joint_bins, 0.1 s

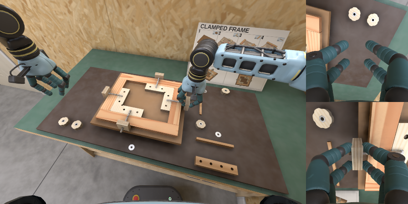R joints 101 42 -103 103 97 -82 -16, 466 -150 102, 0 0 -100, 23 97 0, 12, tips 19 -14 131, 19 15 131, -19 15 131, -19 -14 131. L joints 121 70 -110 104 102 -97 -57, 448 346 198, 0 0 -100, 0 100 0, 27, tips 19 21 131, 19 -21 131, -19 -21 131, -19 21 131. Torso joints 686. Base. Head 0 52. Camera 129 1 529, 61 0 -79, 0 -100 0

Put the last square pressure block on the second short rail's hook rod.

128 126 128 127 128 128 129 1 128 128 128 128 128 128 128 128 128 128 128 128 128 128 128 128 128 128 128 61 128 128 128 128 128 128 128 128 128 128 128 128 128 128 128 128 128 128
